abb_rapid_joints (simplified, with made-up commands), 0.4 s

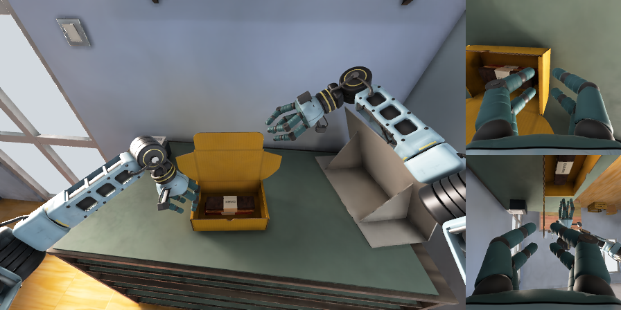R joints 78 36 -59 62 -60 84 23, 589 -118 1113, -2 82 -57, -100 -3 -1, 20, tips 19 -18 131, 19 18 131, -19 17 131, -19 -18 131. L joints 48 42 -51 104 -108 93 140, 467 142 919, 0 -26 -97, -2 97 -26, 26, tips 19 21 131, 19 -21 131, -19 -21 131, -19 21 131. Torso joints 715. Base. Head 0 42. Camera 138 0 1422, 74 0 -67, 0 -100 0
T_ROB_R: MoveAbsJ [77.7,36.0,-58.7,62.1,-59.6,84.1,23.5], v10, fine, tool0;
T_ROB_R: g_MoveTo 19.6;
T_ROB_R: Set_thumb [18.8,-18.2,131.1];
T_ROB_R: Set_index [18.6,17.7,131.1];
T_ROB_R: Set_middle [-18.6,17.4,130.8];
T_ROB_R: Set_ring [-18.6,-17.6,130.8];
T_ROB_L: MoveAbsJ [48.2,42.0,-50.6,104.1,-107.8,92.9,140.4], v10, fine, tool0;
T_ROB_L: g_MoveTo 25.7;
T_ROB_L: Set_thumb [18.5,20.8,131.4];
T_ROB_L: Set_index [18.6,-21.1,131.0];
T_ROB_L: Set_middle [-18.6,-20.9,131.0];
T_ROB_L: Set_ring [-18.6,20.8,131.0];
Set_torso [715.1];
Set_base [0.0,0.0,0.0];
Set_head [0.1,42.0];

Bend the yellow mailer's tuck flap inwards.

T_ROB_R: MoveAbsJ [77.4,35.9,-58.7,62.2,-59.7,83.7,23.2], v10, fine, tool0;
T_ROB_R: Set_thumb [18.8,-18.4,131.2];
T_ROB_R: Set_index [18.6,17.6,130.9];
T_ROB_R: Set_middle [-18.6,17.8,130.9];
T_ROB_R: Set_ring [-18.6,-18.0,130.9];
T_ROB_L: MoveAbsJ [47.9,42.2,-50.7,104.2,-108.0,92.5,140.3], v10, fine, tool0;
T_ROB_L: g_MoveTo 25.5;
T_ROB_L: Set_thumb [18.5,21.0,131.5];
T_ROB_L: Set_index [18.6,-20.7,131.1];
T_ROB_L: Set_middle [-18.6,-21.0,131.1];
T_ROB_L: Set_ring [-18.6,20.9,131.1];
Set_head [0.2,42.0];
